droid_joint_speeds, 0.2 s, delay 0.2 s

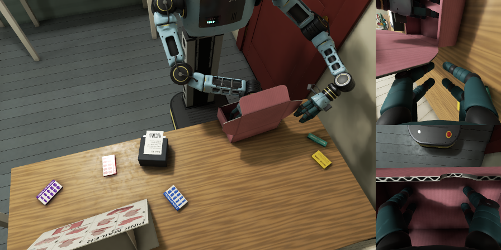R joints 48 2 -75 73 46 -88 -28, 419 55 16, 0 0 -100, -8 100 0, 93, tips 18 -55 132, 19 54 132, -19 55 132, -19 -54 132. L joints 33 48 -31 73 101 -74 -78, 538 259 124, 17 -73 -67, -15 65 -75, 14, tips 19 15 131, 19 -15 131, -19 -15 131, -19 15 131. Torso joints 737. Base. Camera 1014 -391 1140, -48 13 -87, 26 97 0

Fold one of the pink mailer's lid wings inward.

[0.00, 0.01, 0.00, 0.00, 0.00, 0.00, 0.00, 0.19, 0.005, -0.008, -0.004, 0.000, 0.018, -0.003, 0.000, 0.009, -0.004, 0.000, -0.012, -0.004, -0.36, 0.25, 0.04, 0.57, 0.10, 0.13, 0.06, 0.87, 0.000, 0.000, 0.000, 0.000, 0.000, 0.000, 0.000, 0.000, 0.000, 0.000, 0.000, 0.000, 0.000, 0.000, 0.000, 0.00]
